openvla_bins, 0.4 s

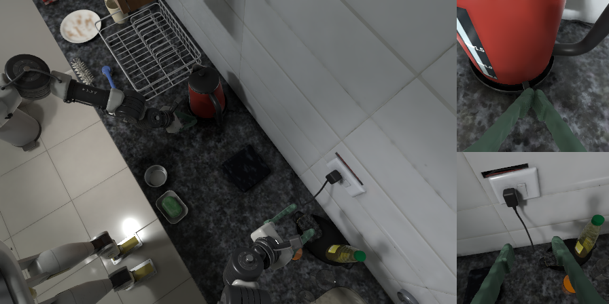R 197 194 768, 67 -25 70, 55 80 -24, 65. L -154 -133 1178, 51 -6 86, 51 83 -25, 0. Camera 1132, 0 -30 -95

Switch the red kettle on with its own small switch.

126 130 127 128 127 128 255 129 128 129 128 128 128 1
